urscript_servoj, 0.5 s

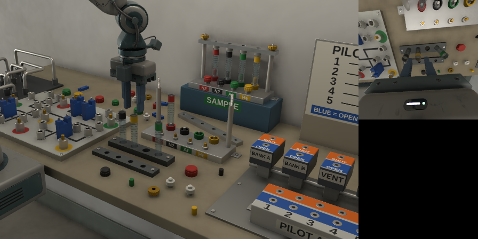R joints 19 11 -19 120 5 49 -41, 384 -232 985, 1 0 -100, 1 -100 0, 32. Torso joints 490. Base. Camera -357 -849 1369, 77 49 -40, 55 -83 3
servoj([0.3258, 0.1916, -0.3286, 2.0960, 0.0844, 0.8589, -0.7104])
rq_move(181)
set_torso([0.490])
set_base([0.000, 0.000, 0.0000])

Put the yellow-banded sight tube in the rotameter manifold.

servoj([0.3304, 0.2144, -0.3252, 2.1081, 0.0944, 0.8267, -0.7193])
set_base([0.000, 0.000, 0.0002])
